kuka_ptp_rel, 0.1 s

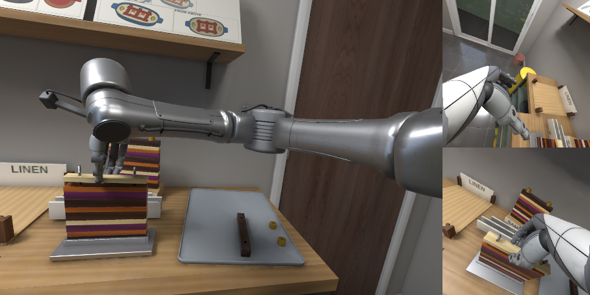R joints 78 37 -66 103 47 -102 112, 716 -66 193, 10 13 -99, 82 -57 1, 19, tips 16 32 134, 25 67 136, 7 68 135, -11 68 131. L joints 93 82 -60 125 -108 88 -22, 574 229 371, 64 -49 -59, -36 -87 33, 104, tips 9 10 133, 25 -112 135, 7 -113 135, -11 -113 131. Torso joints 717. Base. Camera 195 89 386, 66 -72 -21, -72 -69 9

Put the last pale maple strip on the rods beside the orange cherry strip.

R: PTP_REL {A1 -0.31, A2 -0.04, A3 0.02, A4 -0.11, A5 0.06, A6 0.31, A7 -0.24}
R: GRIP(17.2)
R: SET_thumb({thumb_x 0.0, thumb_y -6.1, thumb_z 1.0})
R: SET_index({index_x 0.0, index_y 4.0, index_z 1.0})
R: SET_middle({middle_x 0.0, middle_y 2.1, middle_z 0.1})
R: SET_ring({ring_x 0.0, ring_y 2.0, ring_z 0.0})
